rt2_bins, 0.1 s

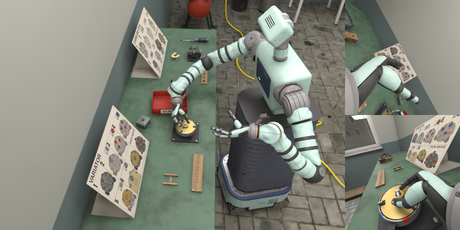R 513 61 63, -50 68 -54, 79 61 2, 19, tips 13 16 105, 13 58 106, 5 37 53. L 408 317 347, 57 -81 15, -81 -53 26, 81, tips 13 10 103, 18 -89 104, 3 -89 105. Base. Camera 710 1135 1290, -9 -68 -73, -99 15 -3

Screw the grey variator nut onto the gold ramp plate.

0 128 126 137 122 124 124 137 128 124 128 128 132 127 128 128 129 128 128 128 128 128 128 0 128 128 128 128 128 128 128 128 128 128 128 128
